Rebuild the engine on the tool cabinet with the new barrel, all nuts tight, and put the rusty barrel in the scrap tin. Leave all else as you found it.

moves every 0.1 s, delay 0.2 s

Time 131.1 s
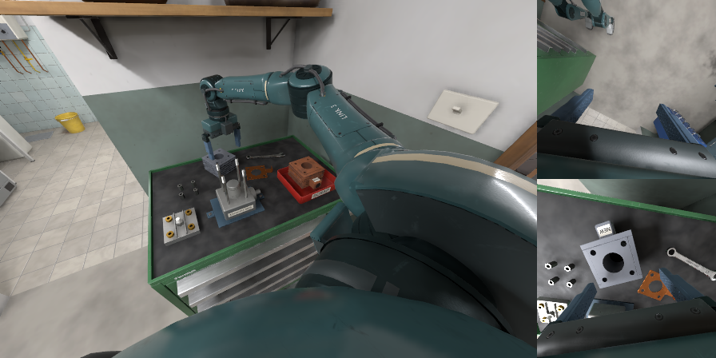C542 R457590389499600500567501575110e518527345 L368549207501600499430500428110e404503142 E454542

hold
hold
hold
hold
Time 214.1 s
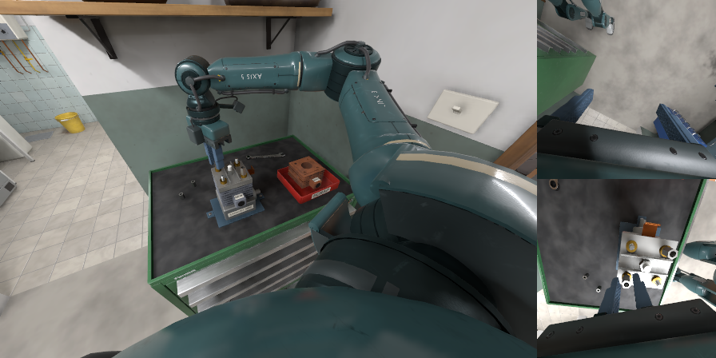C542 R463573346499600500574501432022e538518345 L368548207501600500430500428110e404503142 E454542

R474495503500464500500e474495498
R468507504500456500500
R466517505500452500500
R467529504500453500500
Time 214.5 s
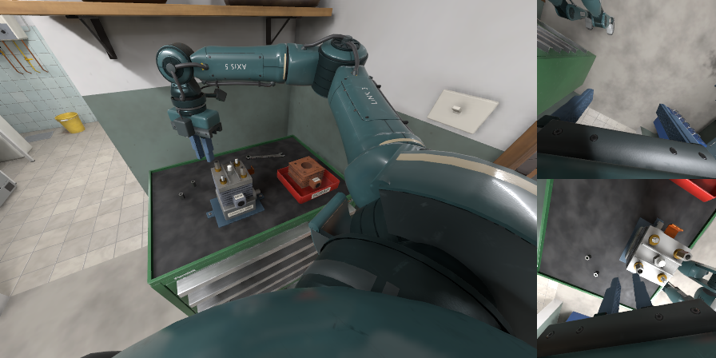C542 R455568347499600500594501467022e531516345 L368548207501600499430500428110e404502142 E454542

R469537504500456500500
R469542504500458501500
R470543504500458501500
R470543504501458501500
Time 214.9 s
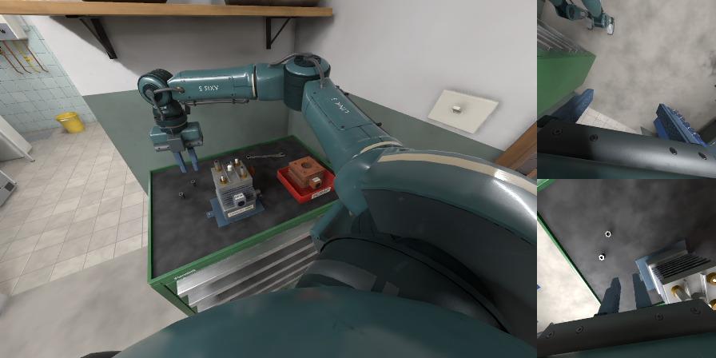C542 R440581349500600500594500533022e517522344 L368548207501600499430500428110e404502142 E454542

R471540503501460501500
R477532503501468500500
R484523502500477500500
R492512502500488501500
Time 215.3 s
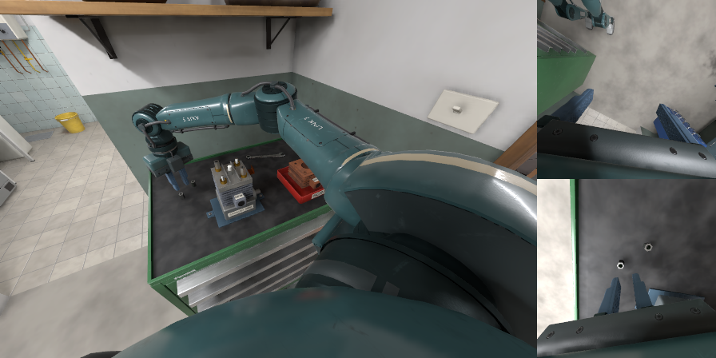C542 R428599350500600500560500580022e503533341 L368548207501600499430500428110e404502142 E454542

R498504501
hold
R500500500500500500500
hold
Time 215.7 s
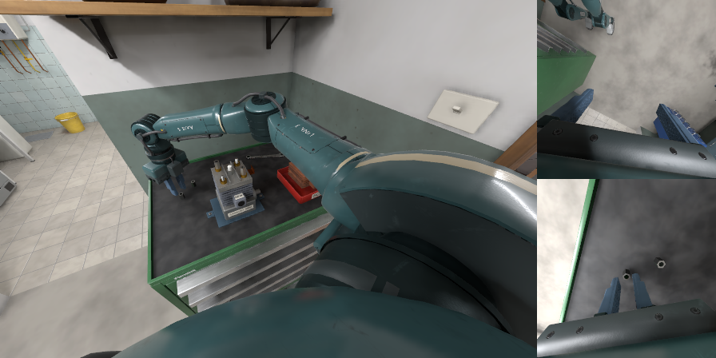C542 R425604351499600500547500588022e498537339 L368548207501600499430500428110e404502142 E454542

hold
R500507500501494500500
R500513499501490500500
R500515499500492500500
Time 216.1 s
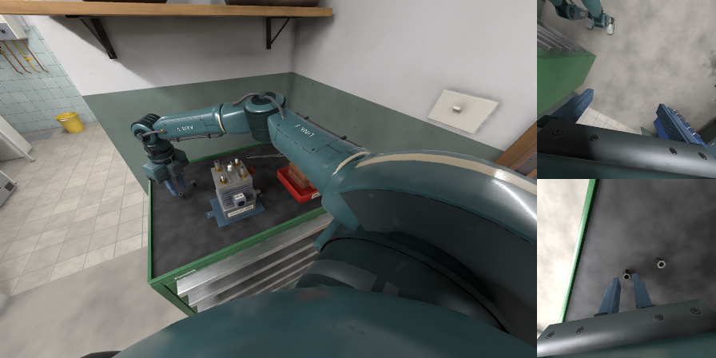C542 R425604351499600500546500589022e498537339 L368548207501600500430500428110e404502142 E454542

R501513500
R501508501
R500503501
hold
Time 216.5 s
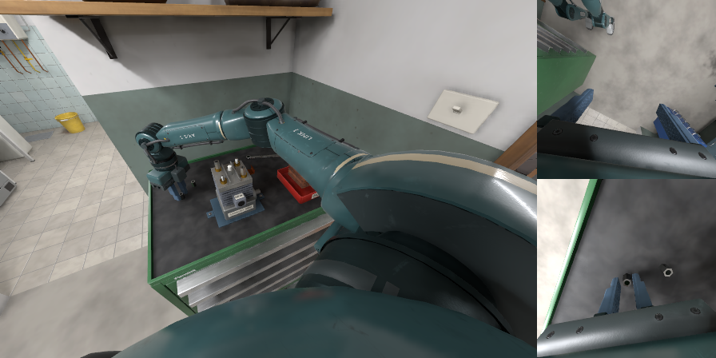C542 R425610351499600500537500593022e498540338 L368548207501600500430500428110e404502142 E454542

hold
R500499500500500500478
hold
hold
R500500500
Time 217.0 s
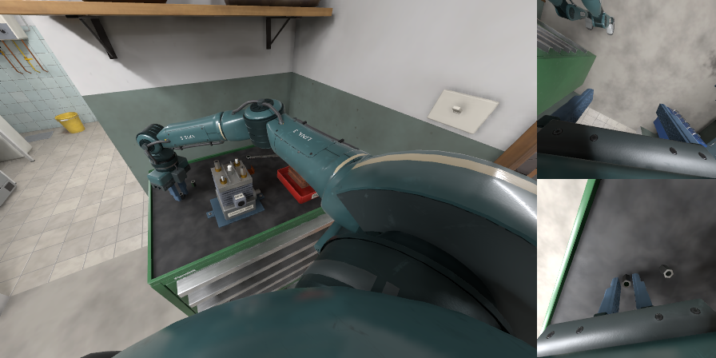C542 R425610351499600501537500593018e498540338 L368548207501600500430500428110e404502142 E454542

hold
hold
R502488499500496500500
R505475498500490500500
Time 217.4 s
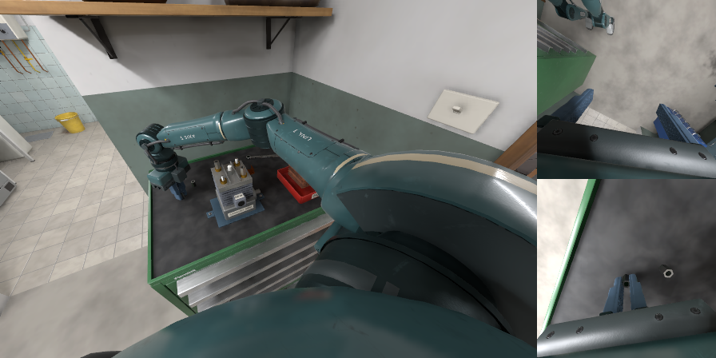C542 R425610351499600501537500593012e498540338 L368548207501600500430500428110e404502142 E454542

R514465495500475500500
R523462491500460499500e526475510
R528460489500450499500
R531460488499446499500
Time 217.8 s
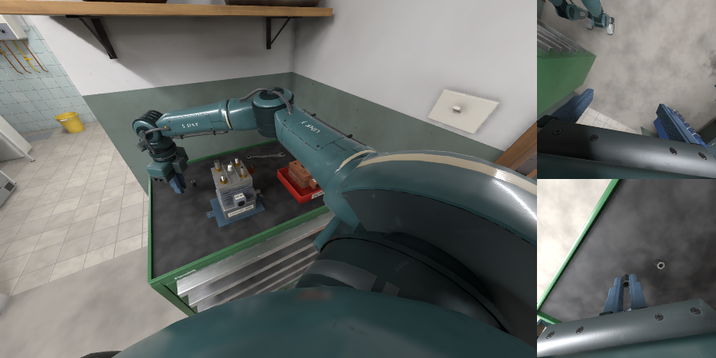C542 R429599349499600501511499599012e502535341 L368548207501600500430500428110e404502142 E454542

R531460488499445499500
R531460487499445499500
R531460487499445499500
R531461488500445499500
